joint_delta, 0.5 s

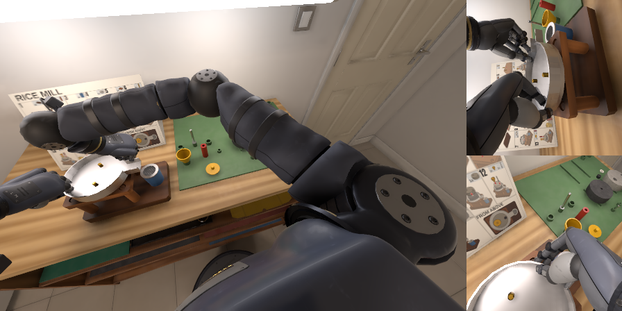R joints 95 -6 -96 71 73 -100 162, 577 83 149, 27 30 -91, 19 -95 -25, 0, tips 15 40 124, 24 50 126, 6 53 126, -10 43 56, -22 42 51. L joints 77 73 -82 121 70 -41 -31, 533 244 148, 56 16 -81, -28 96 0, 0, tips 16 -40 124, 17 -53 126, 6 -45 63, -10 -43 56, -22 -42 50. Torso joints 706. Base. Head -34 52. Camera 114 -41 551, 52 -35 -78, -56 -83 0

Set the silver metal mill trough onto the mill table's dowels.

R476502521500470488496501t506521491i496489495m500490495r500499500l500500500 L492499495496491509501500t501481492i503520490m500501500r500500500l501501501 B500500500
